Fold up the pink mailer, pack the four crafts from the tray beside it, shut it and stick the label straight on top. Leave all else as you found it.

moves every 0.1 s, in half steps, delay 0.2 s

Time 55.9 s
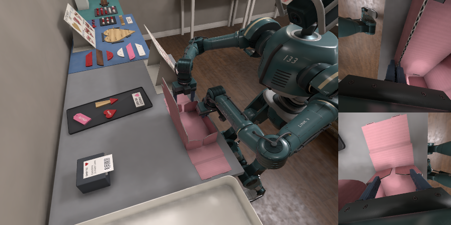C545 R508670435498600499595502532081e530628505 L533679419488594533405499467003e569627330

R497514503503502499500 L501504504
hold
hold
hold
hold
L501502503498502499511
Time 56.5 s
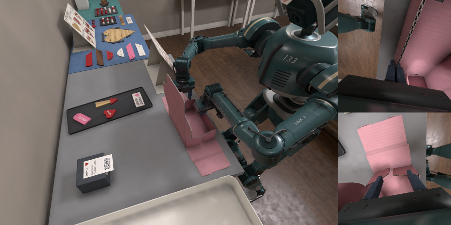C545 R507670439500600500595500532066e531628508 L531679422488594533406500466003e567627334

hold
L501502503
R497514501 L500502500500500500500
L501488496500500500506
L502466488
L505440472501496498500
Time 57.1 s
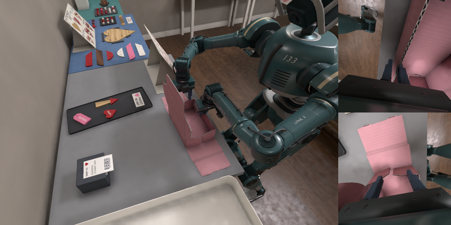C545 R507670439500600500595500531065e531628508 L532679422489594532406500467014e567627334

L510424455499490496500
L513436431497476491497e524458451
Re499498502 L513468406494458486500e540470439
L511492386493446481497e553482433
L510500382494440479500
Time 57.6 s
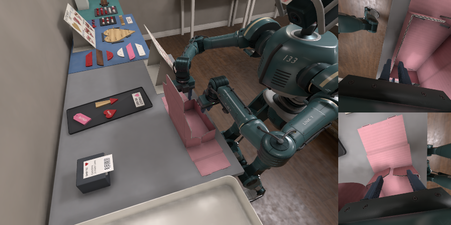C545 R507670439499600500595501531065e531628508 L534664412488595530409502459017e570619326

L509500383494438479497
L511504386492440479500
L507512389491440482500
L503520396490440484500
L499528403487438488497
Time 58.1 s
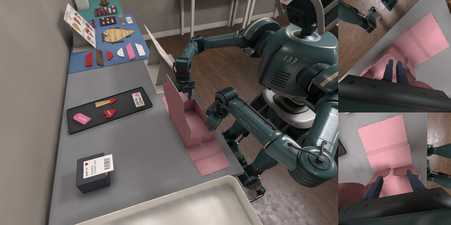C545 R507670439499600500595501531065e531627508 L537663382492598519444511418011e585616310

L498532407487438489500e536494478
L496534411487440489495
L495534410487440489500
L497544422488446492500
L498560439489458495500
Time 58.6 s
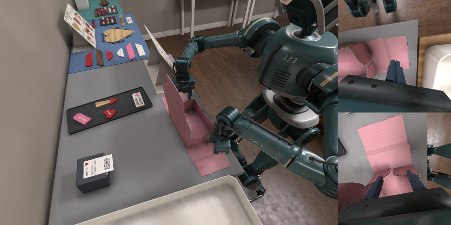C545 R507670439499600500595501531065e531627508 L537670356496600505499505400000e596615303

L497570461493474496500
L497566482
L499550497500498500500
L500528500
L497510501
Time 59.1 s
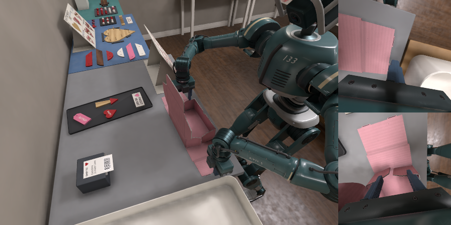C545 R507670439500600500595501531065e531627508 L537685342501600497531496405000e599620302

hold
L498506499
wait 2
L500504508500498500500
L503504516
L505504523500498500500
L505500523
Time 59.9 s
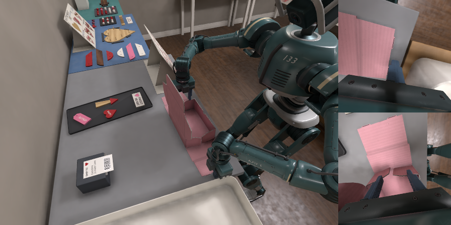C545 R507670439500600500595501531065e531627508 L537688342501600497532496405000e599622303

L505494516
L502486513503500499500
L497476510
L495472511e496484499
L493466517506502502500e499484497
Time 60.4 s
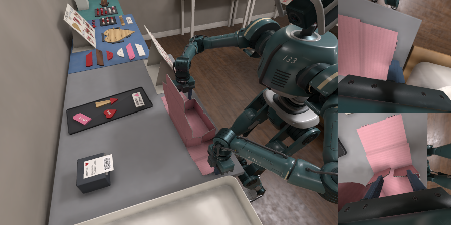C545 R507670439499600500595501531065e531627508 L539687345501600495534495406000e598622303

L491462522511502504500e501484496
L488460532518502508500
L485460541524502510500
L481470553530502511500
L480490559536502511500
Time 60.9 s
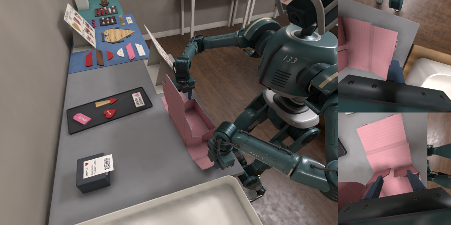C545 R507670439500600500595500531065e531627508 L537678348499600502534502406000e599618302

L481518553538502512500
L486532538536500513511
L490508524534500513500
L490480518530500511523
L490472524528502511500
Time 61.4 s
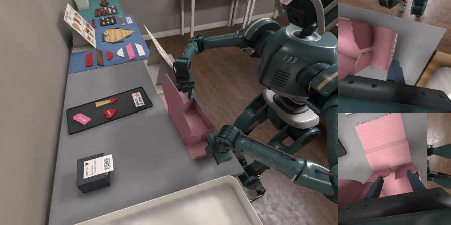C545 R507670439500600500595500531065e531627508 L533677360489595531532533411000e603622301

L490476526524502510519
L490482526522500509500
L489486530523500507517
L487492534523500507500
L486496539521502507514
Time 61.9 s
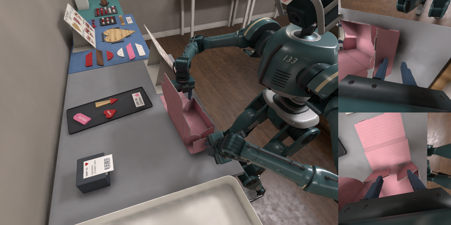C545 R507670439499600500595501531066e531627508 L531672365481583552528555421035e608624299

L483498547517502505500
L481498553511502504507
L483498553502500501500e464504516
L483496549492500498500e457494516
L490500532e467494513
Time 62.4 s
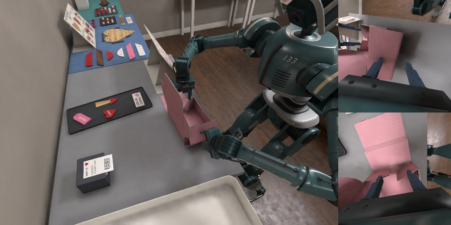C545 R507670439499600500595501531065e531627508 L527670376477572566524570432064e606629302

L496502511
hold
hold
hold
L497506518494496498500
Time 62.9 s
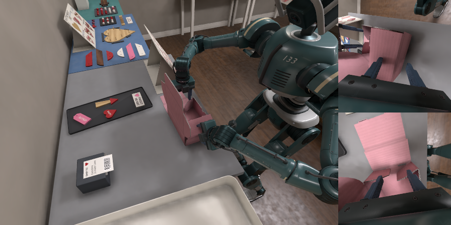C545 R507670439499600500595501531065e531627508 L525669382477574563525567430064e600628304

L496506534486494498500
L496508534477494499500
L493510523471492499497
L493512517467492498500
L491510516465492499500
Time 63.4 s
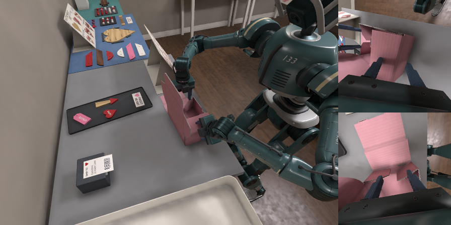C545 R507670439500600500595500531065e531627508 L525670387475579556527561426064e595626306

L492512512466494502500
L492516506468494502500
L491520501468494502500
L492520500467494504497
L492520500467494506500
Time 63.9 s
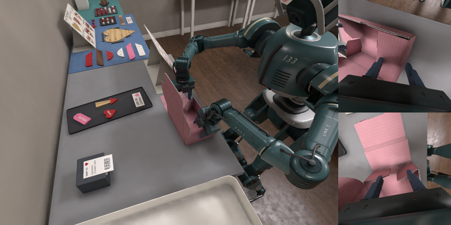C545 R507670439500600500595501531065e531627508 L523672391471591528532537413061e583622313

L494522498467496506500
L495524496467496506500e462486541
L497526497468498507491e467492540
L499532496474498509500
L500536492481500509487
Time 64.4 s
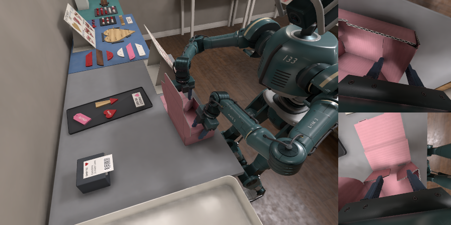C545 R507670439500600500595500531065e531627508 L521677391465594498535512407058e573620323

L502528488490500505500
L504516487497500501482
L504508487500500500500
L505502485500500500479
L505502483
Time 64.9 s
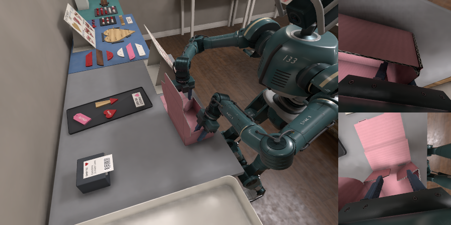C545 R507670439500600500595500531065e531627508 L522684389459590485536500407031e570622327

L505500485
L503500490
hold
hold
L500500494498500499494
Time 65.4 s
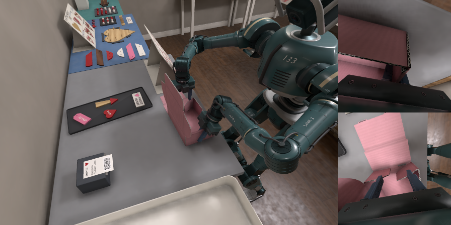C545 R507670438500600499595500531065e531627508 L523684386459590485535501406011e572622324

L500500494498500499495
L500500494498500499495
L499500497500500500495
hold
hold
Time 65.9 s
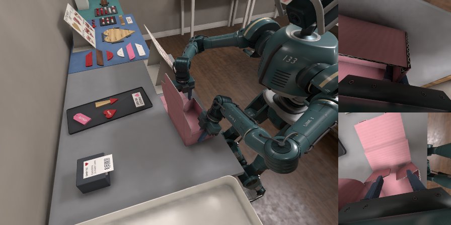C545 R507670438500600499595500531065e531627508 L523684385459590484536500407009e572622324

hold
hold
R503498499
R503480497502502501497
R496452505500508500500e494470505
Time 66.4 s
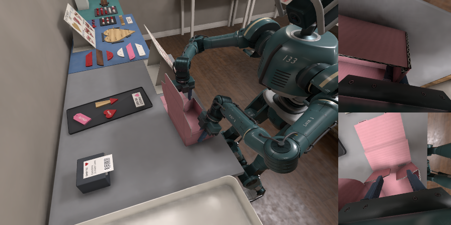C545 R507670438500600499595500531065e531627508 L523684385459590484536499407008e572622324

R489436522500518500490e495452515 L501500498
R480456538500536500500e502462526 L502500492
R477490541500554500491e509484530 L505500483
R477508535500562500500e510500522 L506498468500502500500
R485510522500564500490 L509498457500504500500
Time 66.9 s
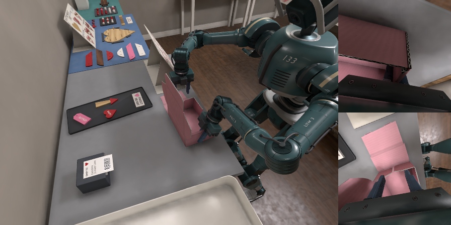C545 R505660442500600500599500517054e530620511 L523684384459590484535500406008e573622323

R493514508502564501500 L513500445502504501500
R498518499502564501489 L515500438502504501500e548486452
R502522492502566501500 L517500434500504500500
R505528491501566503489 L514500435500504500500
R506532494501564503500 L512500441500504500500
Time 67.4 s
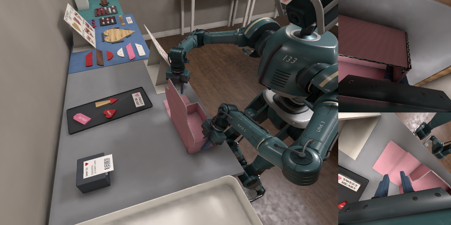C545 R502663447500600501591500459026e532621514 L526684372458590486533500405008e582619313

R507532498501564503491 L512500449502504501500
R501532511501564503500 L509500463
R495536522502560501494 L505500477500502500500
R492552527502548501500 L504500489
R493568523502532501500 L501500496
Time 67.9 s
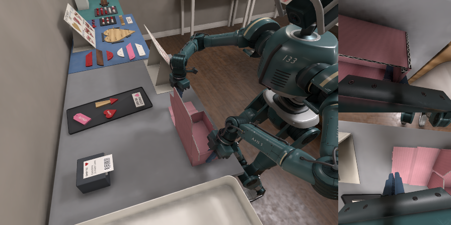C545 R503671447499600502552503415004e533627513 L529684357458590487529500404008e595617304

R496568511500516500500
R499556504e507514504
R500536500
R500516500
R500506500
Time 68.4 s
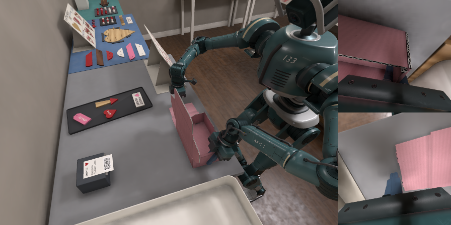C545 R501686451499600503529503404000e536632516 L530684356458590487528499404008e596617303

hold
hold
R500506492500500500500
R503504484500502500500
R505504478
R505502477
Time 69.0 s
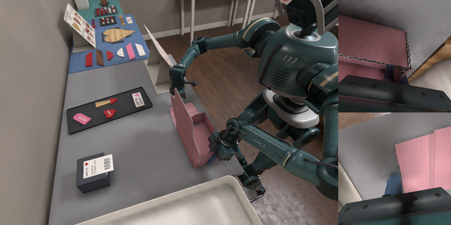C545 R501688451499600503528504404000e536632516 L530684356458590487528499404008e596617303

R505494483500500500500
R504486489
R503476490
R503472490496498499500
R505466485492498498500
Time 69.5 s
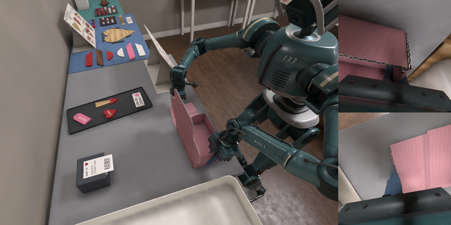C545 R502686448498600505527505404000e535633513 L530684355458590487528499404008e596617303

R507462479489500496500
R511458470483500495500
R514460461477498493500
R516472448469498490500
R518490443463498491500
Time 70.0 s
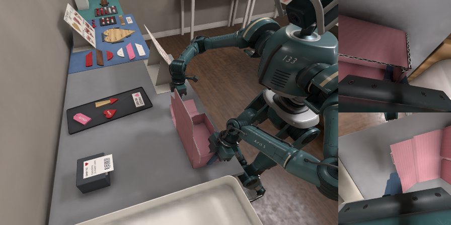C545 R503677444501600496527496404000e534630513 L530684355458590486529499404008e596617303

R516518448462500488500
R511528464464500489511
R508510475465500491500 L499498504
R507482479469500492521
R507472479473500494500
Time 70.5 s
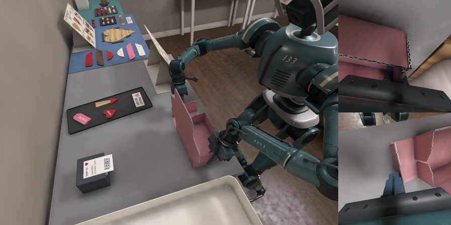C545 R506677433510594466525465410007e537635515 L530684355458590487528499404008e596617303

R507476479475500492516
R508484475475500492500e508506507
R507488471477500493516
R509492465477500495500
R513494460479500493514
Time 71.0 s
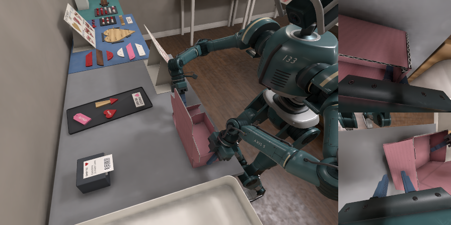C545 R508672427516582445522442421040e540638519 L530684356458590487528500404008e596617303

R514496454483500495500
R516496448489500496507
R514496448498500499500
R513496452508500502500
R508498469
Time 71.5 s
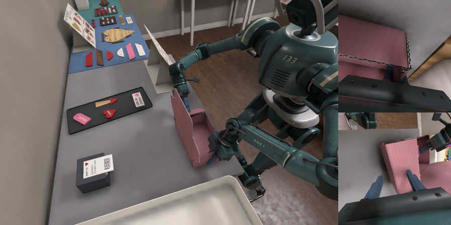C545 R511670415519572433519430431064e541642515 L530684356458590487528499404008e596617303

hold
hold
hold
R502504492512502510500
R505508485524506518497
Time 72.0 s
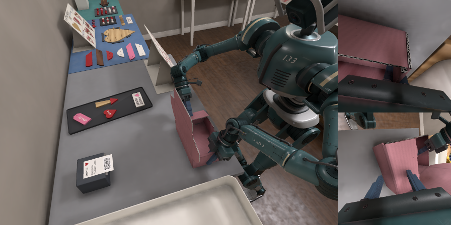C545 R513670410518574435520433429064e538642510 L530684356458590487529499404008e596617303

R506508481529508520500
R503508482529508522500
R501510484528508524500
R500512487526508523500
R498516493526506523500
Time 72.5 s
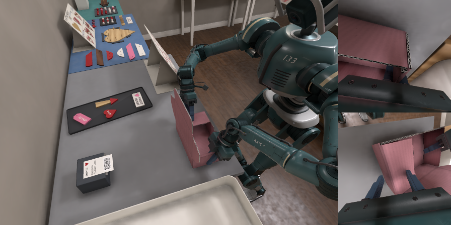C545 R514671406502588452525453415061e533639504 L530684356458590487528499404008e596617303

R495520496526506525500
R495520496523506526497
R494520498523506528500
R496522501525504529497
R496526501523502526491
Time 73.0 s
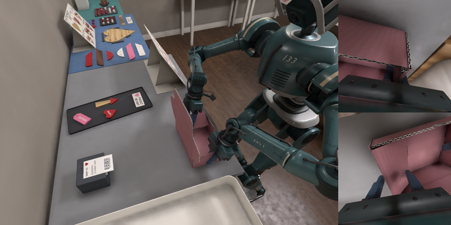C545 R513675404479594473527479406058e530636493 L530684356458590487529499404008e596617303

R495532503516502524500e497498476
R496536507510500520490
R496528511505500512490
R498514512501500504490
R497506516500500500484
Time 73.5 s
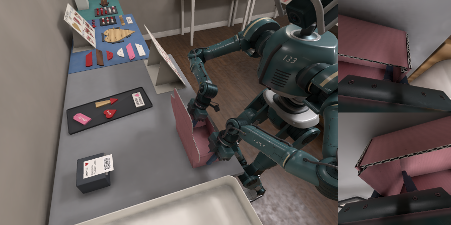C545 R512683405459590488528500404039e529635486 L530684356458590487528499404008e596617303

R495502517500500500490
R495500517500500500490
R493500517502502501490
R494500513502502501490
R495500509500500500491
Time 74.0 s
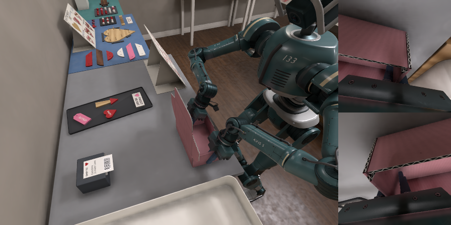C545 R511684408458590488528500404019e529636489 L529684357458590487528499404008e595617304

R496500507499500502493
R498502506501500503494
R499502504502500501495
hold
hold
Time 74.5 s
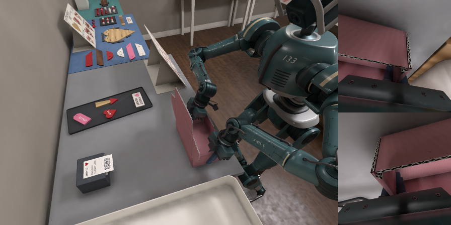C545 R511684409458590488528500404009e529636491 L530684356458590487528499404008e596617303

hold
L502508494500500508509
L500516494498500514500
L502524494496502511500
L504534493498500506509
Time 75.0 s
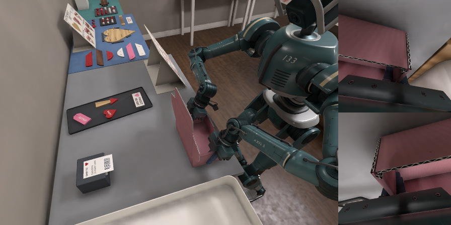C545 R511684409458590488528500404009e529636490 L529684357455589487528500404009e596617303

L504534493499500504500e504510499
R496498501
hold
hold
R496506501497500510509
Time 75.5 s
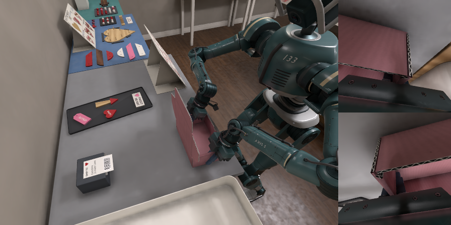C545 R511684410458590488527500404009e529636490 L529685357453587487527500404010e596617303

R496514501495500515500
R496522501496500513500 L504530493
R497532501500500508509
hold
R499530502
hold
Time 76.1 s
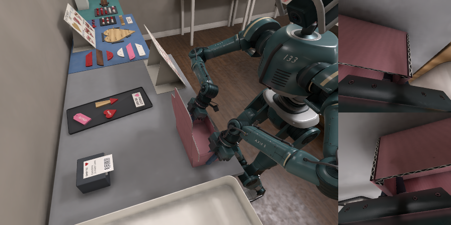C545 R511685409454588487527500404010e530637491 L529685357453588487527500404010e596617303

hold
R499522502501500504510 L504522493499500504510
R499514502499500504517 L504516493499500504516
R501500503 L504508493
R507484504501498504505 L506498494499500504510
R522450509503498497500e491474503 L521466498501500498500
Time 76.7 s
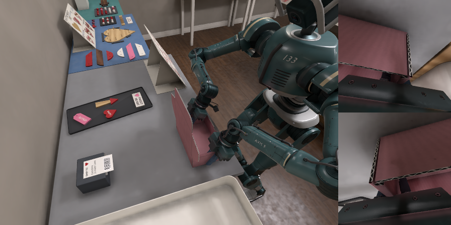C545 R511685410454588487527499404027e530637491 L529685357454588487527500404020e596617303

R538418512504498489505e485460502 L536432505502502492504
R545408518505492485500e486456504 L545412510504504489500
R545420523510482482509 L551416505503508482500
R544438528514466481500 L554428496501522477500
R544454533517450480509 L559442485500538475500
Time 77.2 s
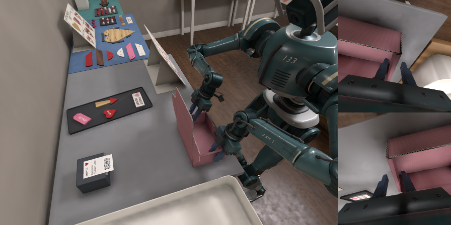C545 R518671412461591488530500404037e528631492 L536673357459590489527500404034e600611301

R541464536519442479500 L560456477498548474500
R537472535519440479508e498472527 L558464474496552472500
R535476534517440480500e497454529 L557468472496554472500
R535476536517440480508e498454520 L558470470498554474500
R534474538519440481500e498458518 L560470469498554474500
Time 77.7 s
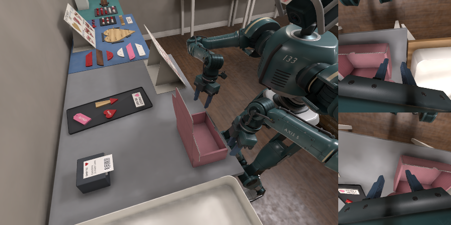C545 R529659421482598490568505426062e526622498 L551658353478598498493496400034e612603296

R533478535518446483500e498458512 L555472471496550474500
R520486523510466488500 L533482483497530482500
L513494493
hold
L500500500500500500500
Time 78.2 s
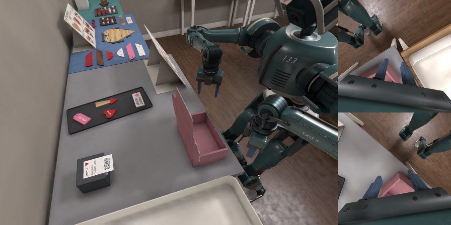C545 R537653430499600499594500467070e526612502 L564651346499600500452500412034e621602295

hold
R500500500
R500492500e499490497 L500494500e500486500
R500480500e499478497 L500480500e500474500
R500466500e499466497 L500466500e498466499
R500454500e499456497 L500454500e498458499
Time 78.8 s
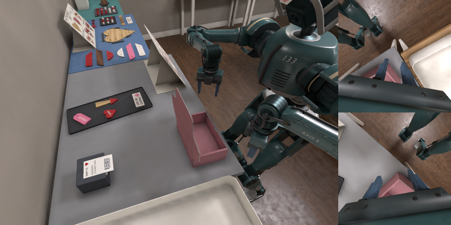C545 R537652430500600500594500467070e526611502 L564650345500600500452500413034e621601295

R500444500e499450497 L500446500e497452501
R500454500e499456497 L500454500e498456499
R500458500e499458497 L500458500e498458499
R500458500e501456498 L500456500e500456500
R500454500e501452498 L500454500e500454500
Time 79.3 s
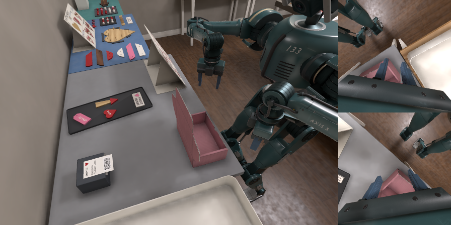C545 R537640430500600499594500467070e526600502 L564638345500600500452500413034e621590295

R500456500e500454500 L500456500e500454500
R500456500e500454500 L500456500e500454500
R500456500e500456500 L500456500e500454500
R500458500e500456500 L500458500e500456500
R500468500e500462500 L500468500e500460500
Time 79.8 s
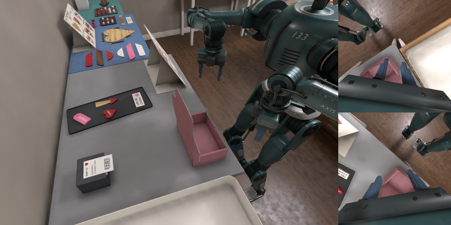C545 R537628430500600500594500467070e526588502 L564626345500600500452500413034e621577295

R500482500e500476500 L500484500e500474500
hold
hold
hold
hold
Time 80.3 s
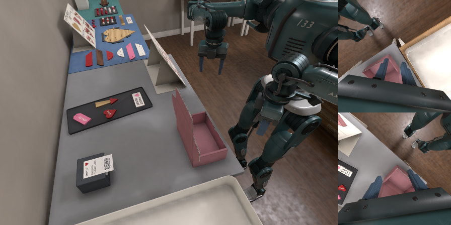C545 R537621430500600500594500467070e526580502 L564619345500600500451500413034e621569295

hold
B499499501
B499497505
L500498500 B500493510
B500489515
B500485520
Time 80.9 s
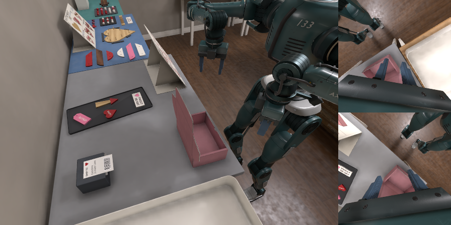C545 R537621429500600500595500468070e526580502 L565619346500600500452500412034e622569295

B500482526
B501478530
B501475534
B500472538
B500470543
